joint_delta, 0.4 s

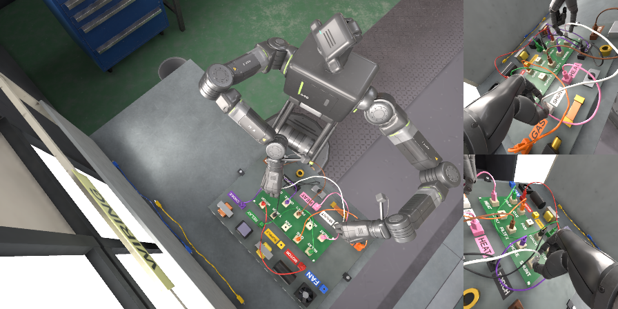R joints 121 16 -112 109 67 -51 90, 481 68 84, -6 15 -99, 94 34 -1, 9, tips 15 30 124, 16 64 125, 6 43 74, -10 41 66, -22 39 60. L joints 42 72 -21 103 101 -76 -20, 457 345 76, -13 -13 -98, -72 70 0, 10, tips 15 -29 124, 15 -64 125, 6 -44 74, -10 -40 66, -21 -39 60. Torso joints 194. Base. Camera 770 60 1169, -27 -20 -94, -56 83 -1

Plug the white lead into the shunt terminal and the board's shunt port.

R498500500501497500502496t500505500i500496500m500500500r500499499l500500500 L497501501498502500497496t500496500i501505500m500500500r500500500l500500500 B500500500
